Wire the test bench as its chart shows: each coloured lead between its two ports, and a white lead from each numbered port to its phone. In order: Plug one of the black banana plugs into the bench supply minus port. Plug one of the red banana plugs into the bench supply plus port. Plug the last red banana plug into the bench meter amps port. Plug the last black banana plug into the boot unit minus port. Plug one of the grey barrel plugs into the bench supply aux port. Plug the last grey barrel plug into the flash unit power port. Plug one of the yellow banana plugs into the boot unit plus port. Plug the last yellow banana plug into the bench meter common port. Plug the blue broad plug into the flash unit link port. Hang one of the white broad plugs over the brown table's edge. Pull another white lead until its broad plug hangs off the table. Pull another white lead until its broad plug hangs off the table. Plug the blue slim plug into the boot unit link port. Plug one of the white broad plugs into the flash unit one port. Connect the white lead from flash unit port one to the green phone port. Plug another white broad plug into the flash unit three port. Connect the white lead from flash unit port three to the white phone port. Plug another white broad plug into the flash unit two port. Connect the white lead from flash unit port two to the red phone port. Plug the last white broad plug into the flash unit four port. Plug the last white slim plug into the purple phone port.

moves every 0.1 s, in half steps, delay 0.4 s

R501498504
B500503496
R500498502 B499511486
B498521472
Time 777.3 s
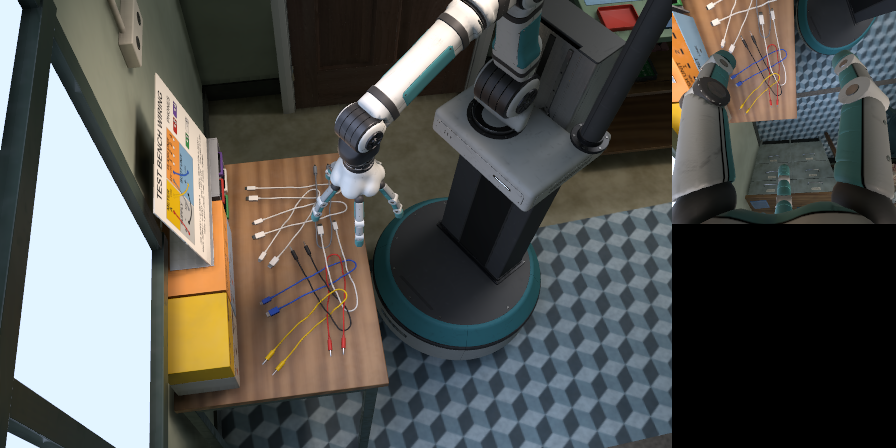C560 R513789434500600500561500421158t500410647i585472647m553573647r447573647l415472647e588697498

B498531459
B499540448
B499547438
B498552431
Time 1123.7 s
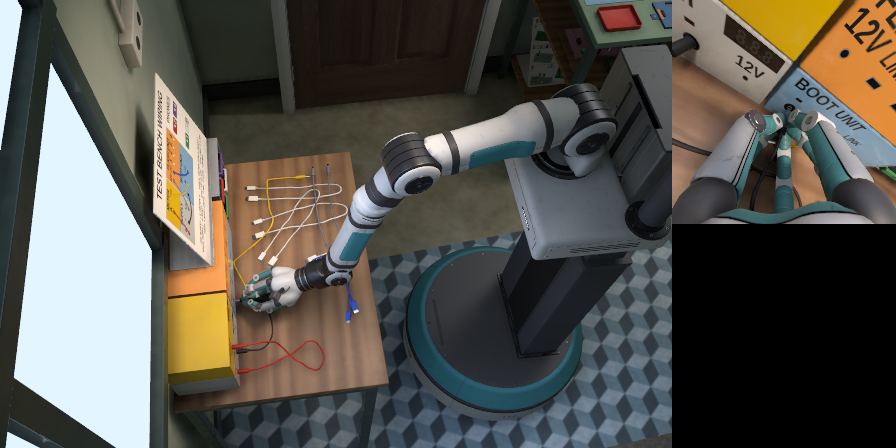C560 R446883422410542488500528596007t500491646i509498646m505509646r492512645l488495646e539762440

R502492502
R520492504
R522500505
hold
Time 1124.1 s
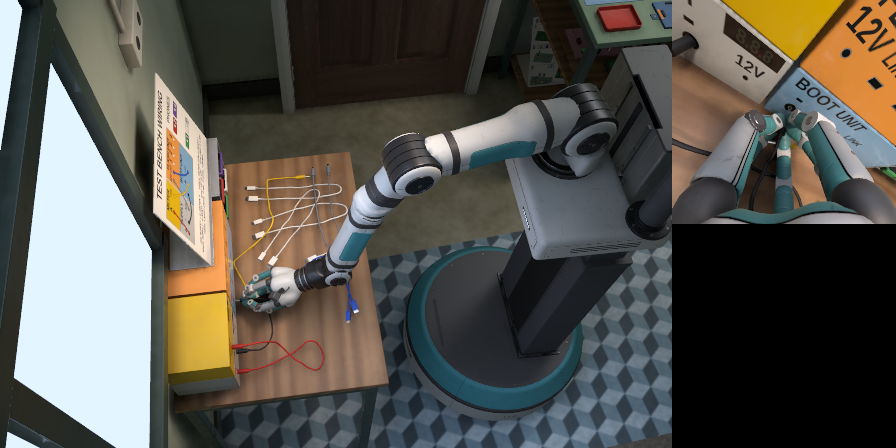C560 R446883422410543488500528596007t500491646i509498646m504509646r491512645l488495646e539762440

hold
hold
hold
hold
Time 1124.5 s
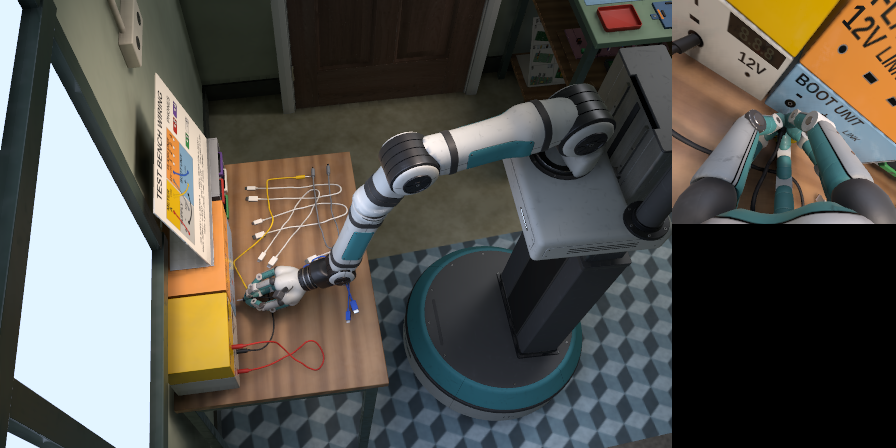C560 R449882423410542488500528596007t500491646i509498646m505509646r492512645l488495646e539760439

R496496501500496504500
R490494501497492510500
R490494501
R492498501
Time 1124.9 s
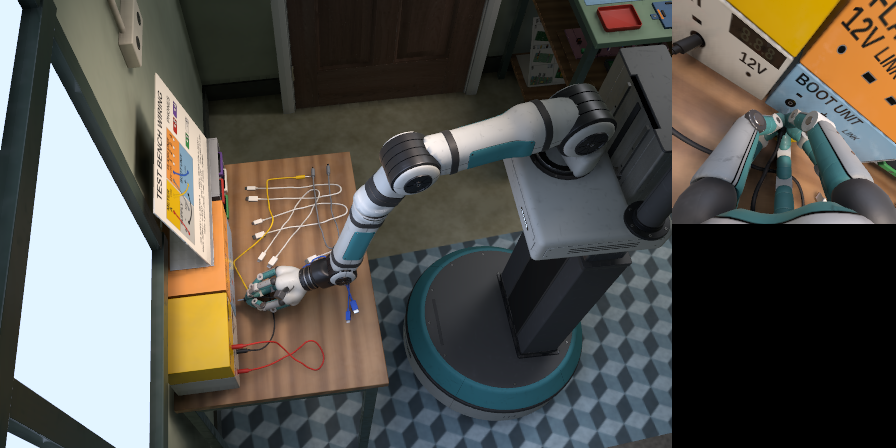C560 R449882422410542488500528596007t500491646i509498646m505509646r492512645l488495646e539760439

R490498499
R492500499
R490500501
R490500501
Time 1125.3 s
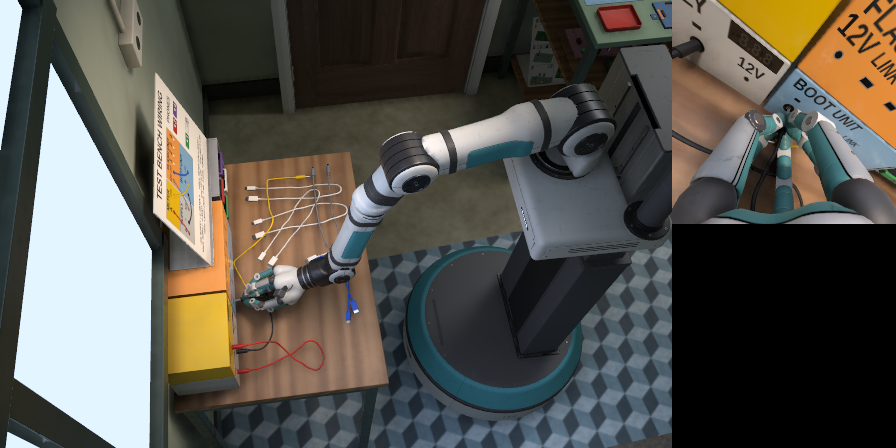C560 R447882422409538484496529595007t500491646i509498646m505509646r492512645l488495646e539762441

hold
hold
hold
hold
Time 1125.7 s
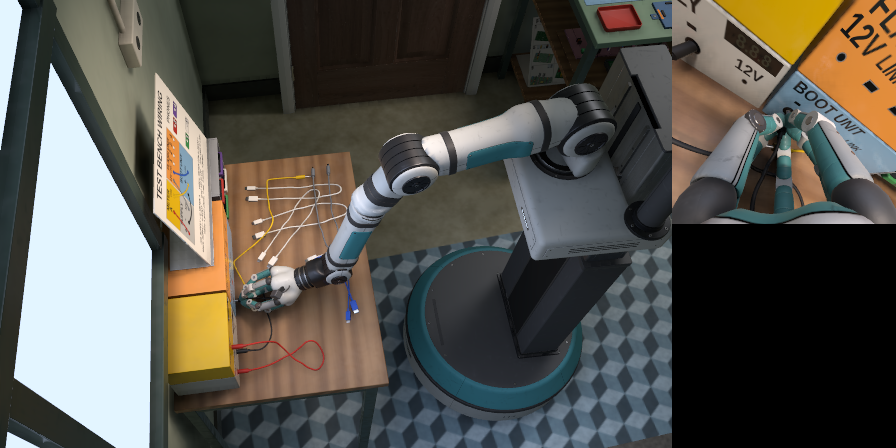C560 R445882422409538484496529595007t500491646i509498646m505509646r492512645l488495646e539763441

hold
R496498501
R492498501
R488498501
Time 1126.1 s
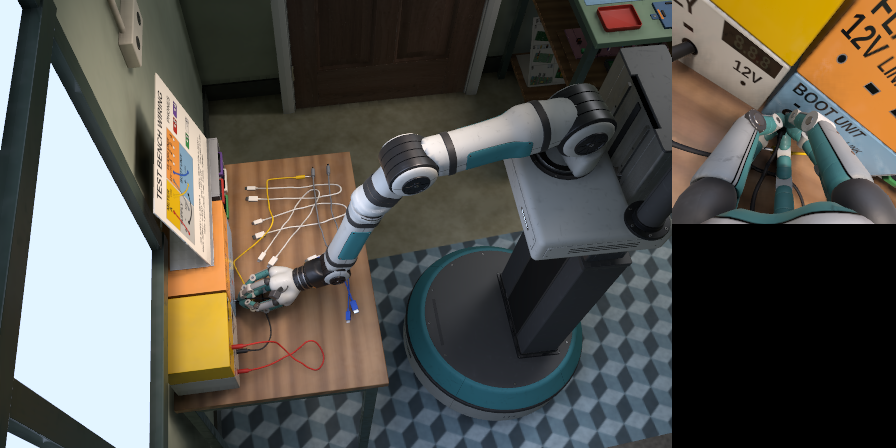C560 R444882422409538484496529595007t500491646i509498646m505509646r492512645l488495646e539764441

R486498500
R484498500
R480498500
hold
hold
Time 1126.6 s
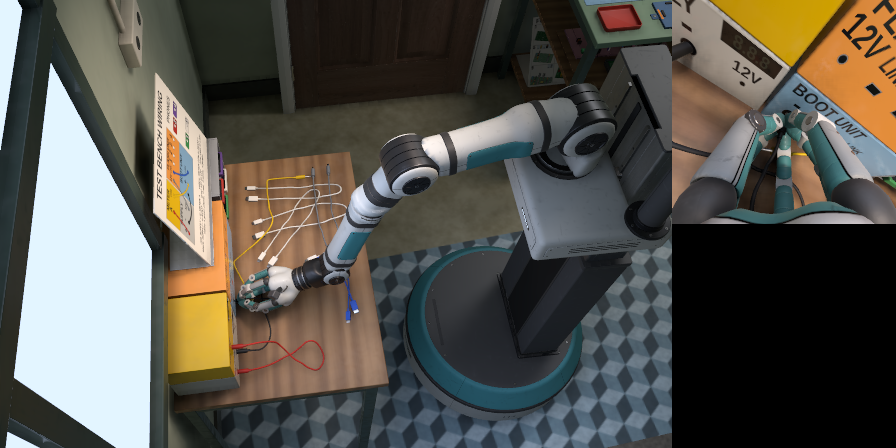C560 R444882422409538484496529595007t500491646i509498646m505509646r492512645l488495646e539765441

hold
hold
hold
hold
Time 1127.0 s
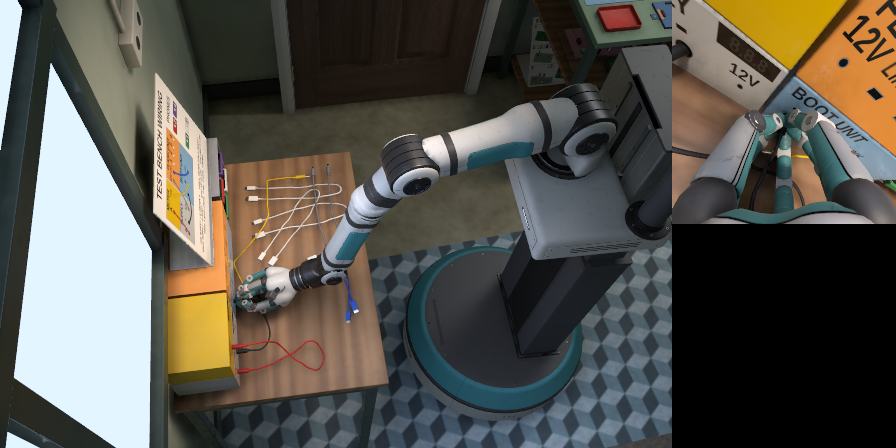C560 R442882422409538484496529596006t500491646i509498646m505509646r492511645l488495646e539765441

hold
R496498501
R504498502m490484489r509487491l516507490
R504498502t500506495i490502493m494489492r506491494l511505493
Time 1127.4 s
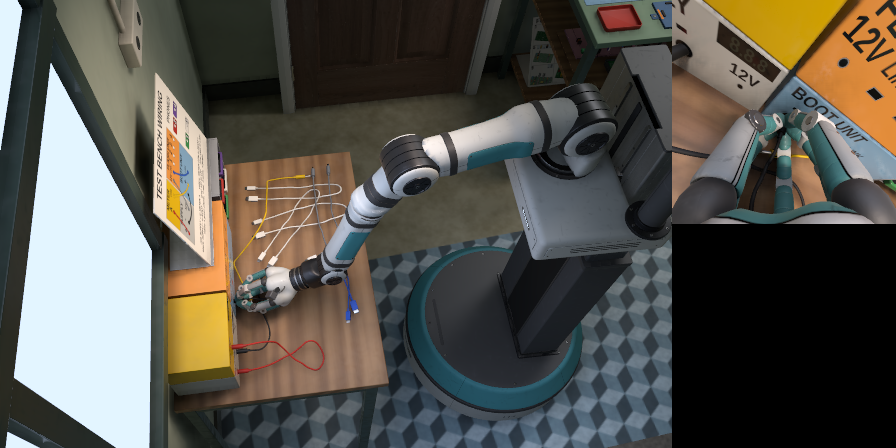C560 R442882422409538484496529596006t500491646i509498646m505509646r492511645l488495646e539765441

Rt500495499i502498498m502500498r500500499l500501498
Rt500488500i511496500m507508500r496505501l492499500
Rt500489501i511496501m508509501r495507502l491499501
Rr494507502l491499501
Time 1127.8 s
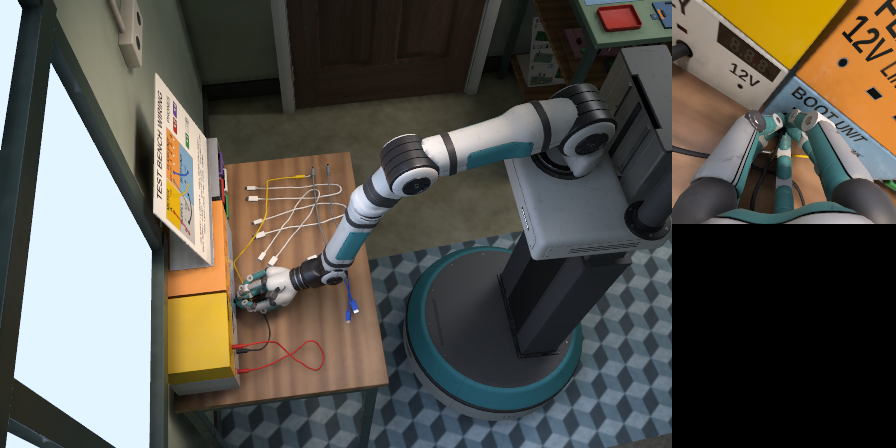C560 R443882422409538484496529595007t500491646i509498646m505509646r492512645l488495646e539765441

Rm503504501r494507502l495499501
Rr493506502l499500500
R504500502t500499500i502499500m501501500r492507503l499500500
R514496504t500495500i505499500m503504500r489510503l496499500
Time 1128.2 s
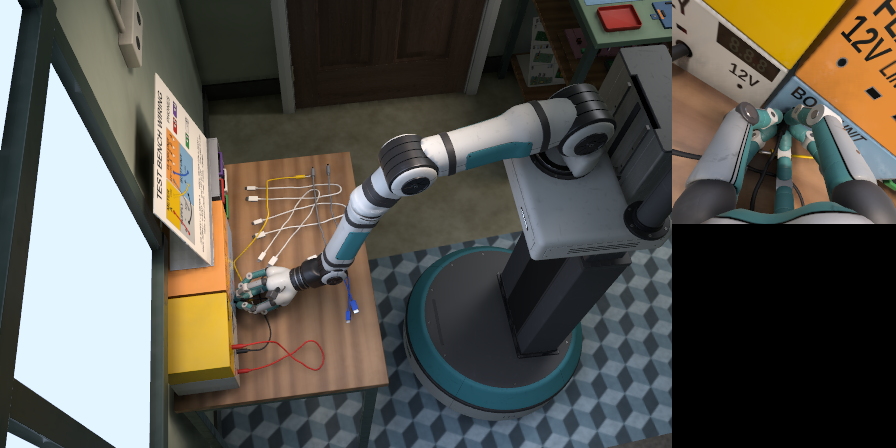C560 R443882422409538484496529595019t500481646i516495645m510514646r491514645l483494646e539764441

R526490505t500494500i506498500m503505500r488512502l495498500
R541480509r489510502
R551468508500500498500r494506501
R564452508501500494500r502498500
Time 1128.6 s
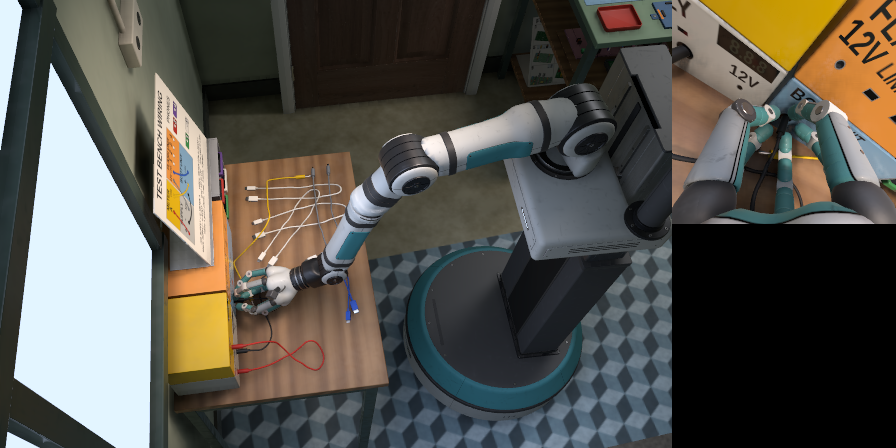C560 R443882422409538484496529596026t500478647i521493647m513518647r490517645l479493646e539764441

R571436509499500490500r505495499
R578424520498500488500
R582420534496502485500r503497499
R577428558490508485500
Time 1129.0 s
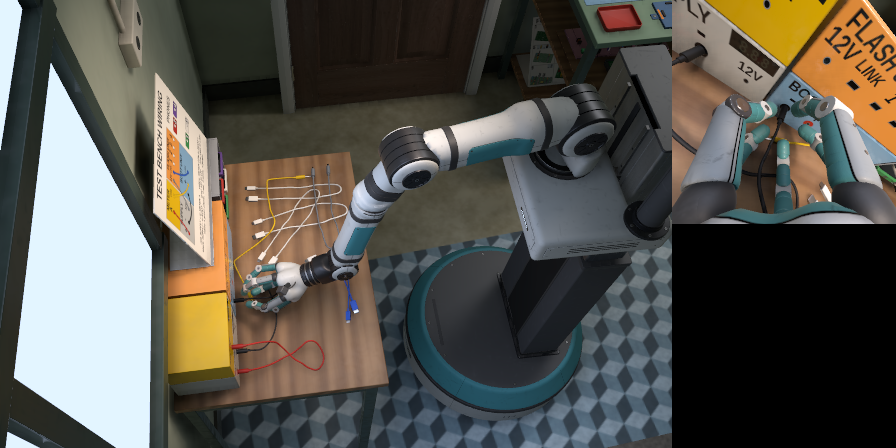C560 R452877423409539484496529596045t500472647i526491647m516522647r478528648l474491646e539752441

R569438581482512484500r501499500
R563448596478514485500
R560452604475516487500
R558452604475518489500
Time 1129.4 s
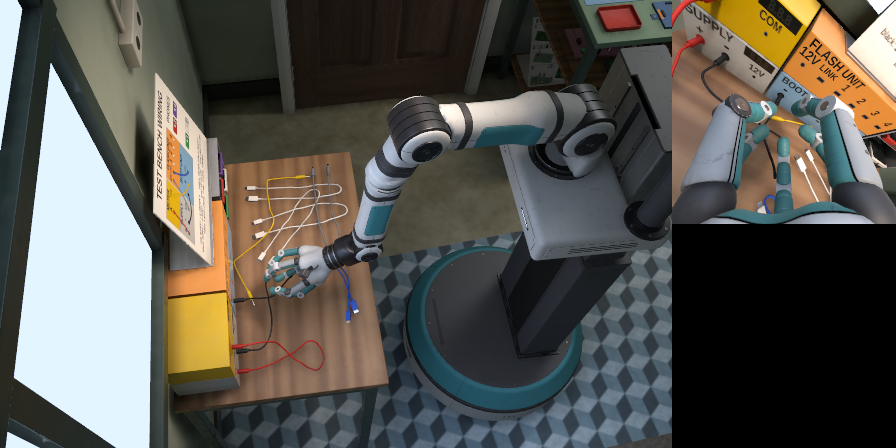C560 R467863427413547484499531595041t500472647i527491647m516523647r483523647l474491646e542734442

R558452604475520489500
R558454602475522491500
R558454602475524493500
R555456593476524495500
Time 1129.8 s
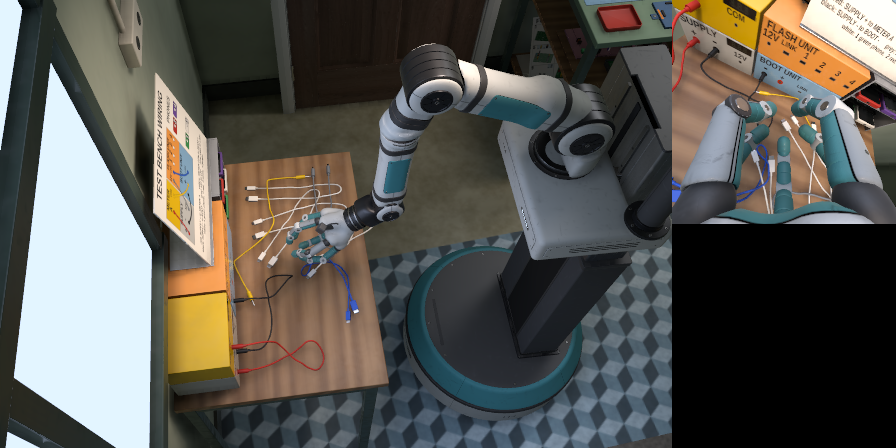C560 R483850449417554485515546588040t500472647i527491647m516523647r483522647l474491646e548713462

R548462583478522497500
R535472561484516498500
R521482539492510499500
R510492517
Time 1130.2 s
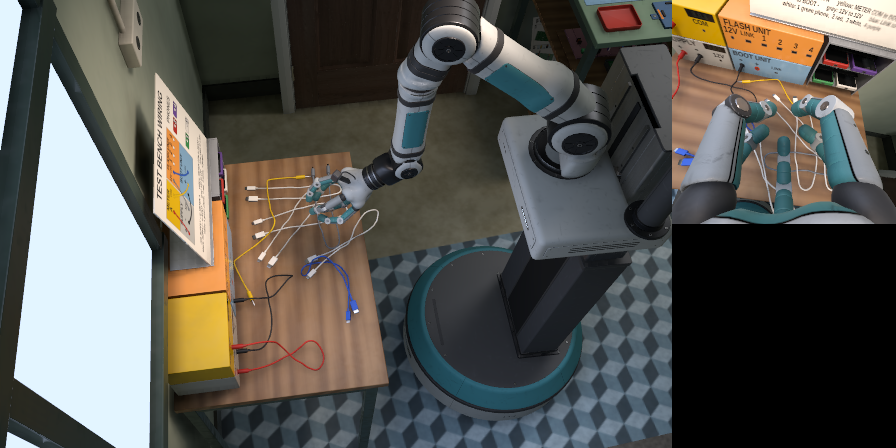C560 R493841469419557488530558576040t500472647i527491647m516523647r483522647l474491646e555704475

hold
R502498500500500500500
hold
R502498500
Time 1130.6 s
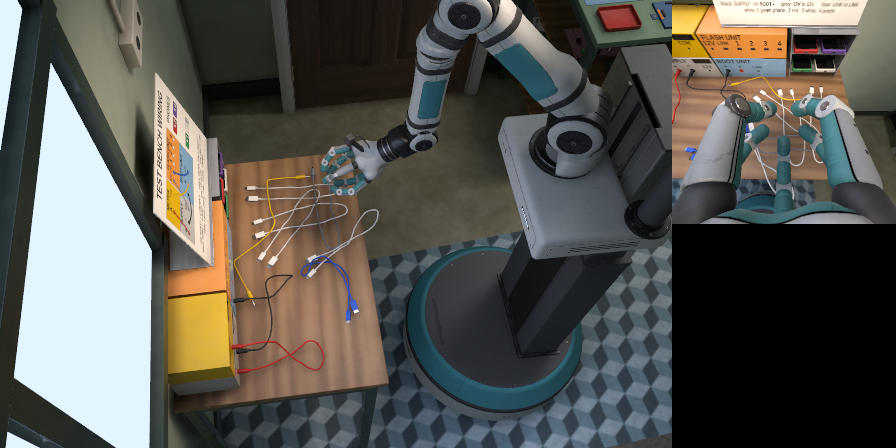C560 R501835483419557491540566563040t500472647i527491647m516523647r483522647l474491646e564698485

Rt500491503i512496504m506507503r495507503l488496504
Rt500474505i535489506m517523505r483523505l461488506
Rt500453503i562480497m527536503r474536503l438480498
Rt500449498i573476481m527537499r473538499l432478484
Rm523531495r477532495
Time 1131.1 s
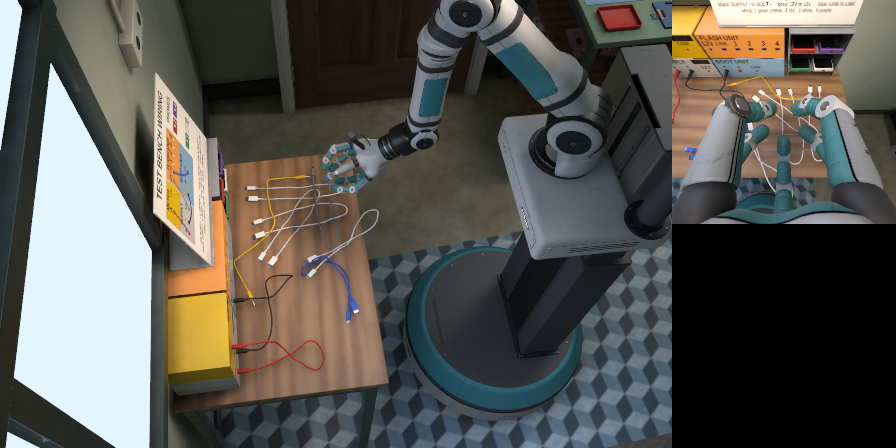C560 R501835483419557491540566563040t500472647i527491647m516523647r483522647l474491646e564698485

Rt500481495m514519495
Rt500491497i512496490l488496491
Rl491497493
Rt500498499
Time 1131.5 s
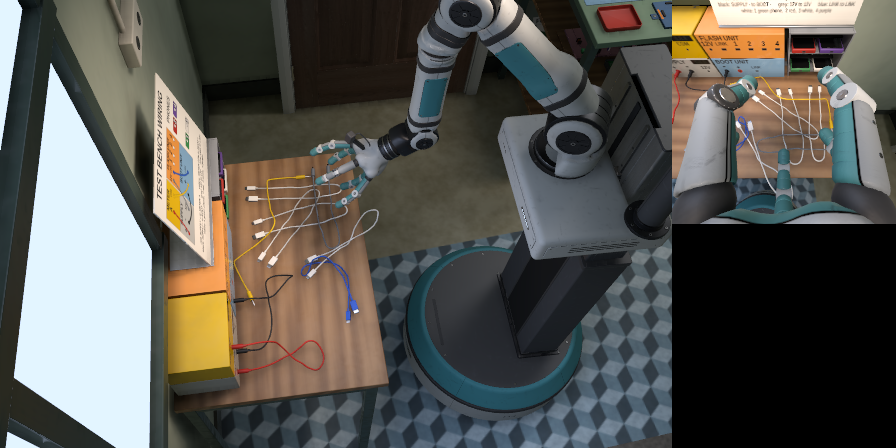C560 R501835483419557491540566563133t500422650i593470644m543559651r457559651l410471645e564698485

R502500502t500507500m499499499r501499499l495498496
R499504510501504494500t500512500m497496499r503496499
R493512521502508484500t500513500m495494499r505494499
R485524538503514472500t500510500m494492500r506492500
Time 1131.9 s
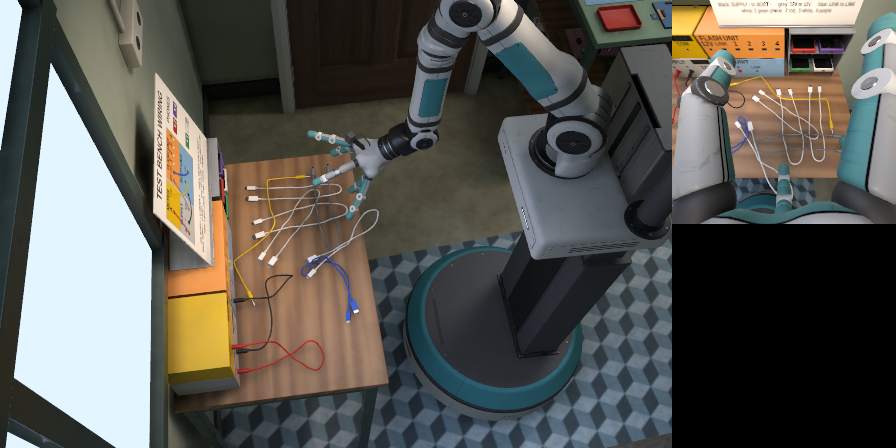C560 R501835483419557491540566563158t500409646i611464630m553572647r447572647l392465633e564698485

R481534556505522460500t500507500m494492500r506492500
R477538568508528455500t500505500m494491500r506491500
R477538568508532453500t500504500m494491500r506491500
R484530548502526464500t500505500m493491500r507491500
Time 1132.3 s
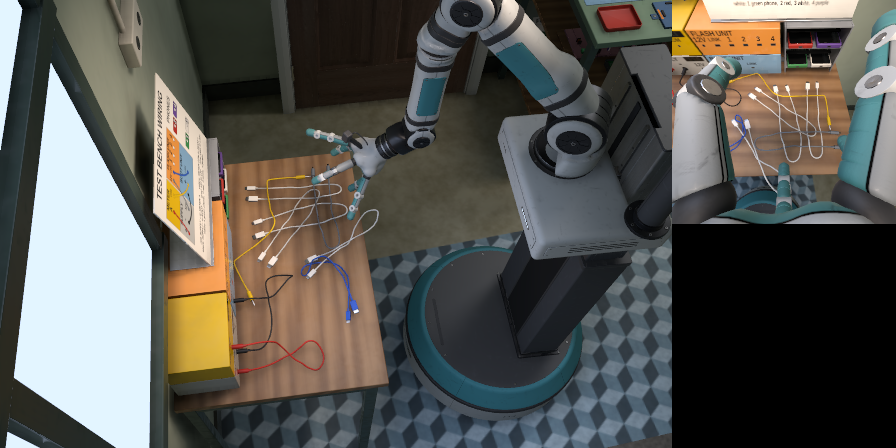C560 R500837486423564495548562562147t500421646i613463629m549567646r451567647l387463629e564697484

R490518529495516477500t500506500m493491500r507491500
R493510523494512485500t500507500m493490500r507490500
R495510524494512487500t500507500m493490500r507490500
R493512521494512487500t500507500m493490500r507490500
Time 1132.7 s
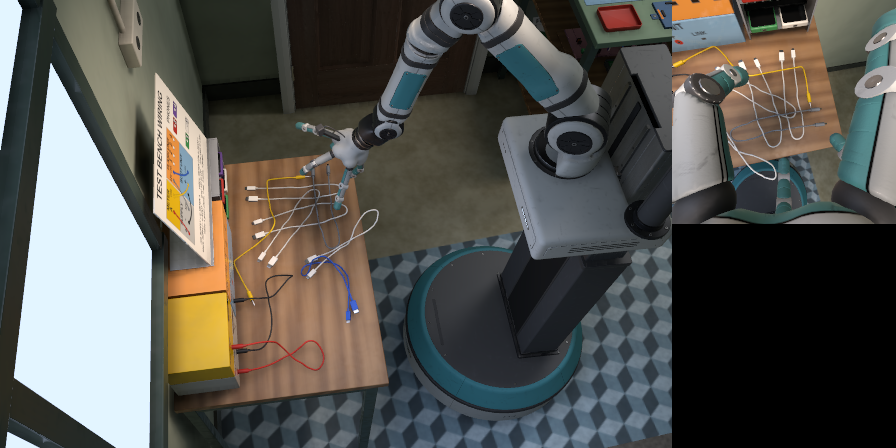C560 R495847500448585512576539552126t500428647i613463629m541557646r459557647l387463629e562699482

R493512525496514487500t500508500m493490500r507490500
R495512528494514487500t500508500m493490499r507490499
R487520537490518481500t500508500m493490495r507490495
R479530554484528470500t500509500m493491491r507490491
